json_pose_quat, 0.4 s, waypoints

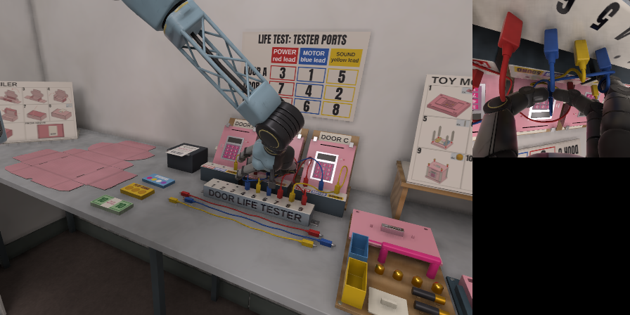R 699 532 82, 25 68 -69, -92 38 4, 5, tips 0 -16 158, 30 93 177, 0 12 160, -30 93 177. Base. Camera 375 -188 402, 27 90 -34, 96 -27 5
{"arm": {"position": [0.699, 0.532, 0.082], "rotation": [0.318, -0.504, 0.767, 0.237], "gripper": 0.005, "thumb": [0.000, -0.016, 0.158], "index": [0.030, 0.093, 0.177], "middle": [0.000, 0.012, 0.160], "ring": [-0.030, 0.093, 0.177]}, "base": [0.000, 0.000, 0.000]}

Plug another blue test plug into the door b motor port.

{"arm": {"position": [0.699, 0.532, 0.076], "rotation": [0.318, -0.504, 0.767, 0.236], "gripper": 0.000, "thumb": [0.000, -0.005, 0.152], "index": [0.030, 0.095, 0.176], "middle": [0.000, -0.005, 0.150], "ring": [-0.030, 0.093, 0.176]}}
